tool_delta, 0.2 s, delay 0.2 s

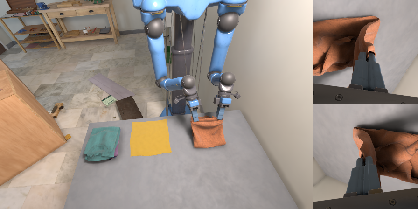R 184 699 515, 20 84 -51, -6 53 85, 3. L 323 700 524, -14 84 -52, 4 -52 -85, 3. Base. Camera 1643, -5 73 68, 100 6 0

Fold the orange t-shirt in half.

R498529500510500498497 L501472500490500502497 B500500500
